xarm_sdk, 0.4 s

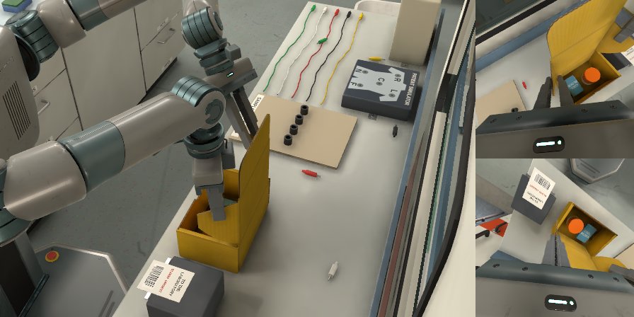R 649 -121 188, 10 2 -99, -29 96 -1, 2. L 665 95 187, 50 -30 -82, -53 -85 -1, 17. Base. Camera 849 -760 956, -18 71 -69, 97 25 0
right.set_servo_cartesian([649.0, -121.5, 188.2, -179.5, 5.9, -162.8])
right.set_gripper_position(14)
left.set_servo_cartesian([665.2, 94.7, 186.8, -179.6, -35.4, -32.0])
left.set_gripper_position(112)
base.move(0.0, 0.0, 0.0)

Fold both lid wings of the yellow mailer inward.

right.set_servo_cartesian([649.0, -103.9, 188.5, -180.2, 5.2, -188.4])
right.set_gripper_position(26)
left.set_servo_cartesian([656.8, 71.8, 187.0, -180.0, -35.0, -29.4])
left.set_gripper_position(200)
base.move(0.0, 0.1, 0.0)
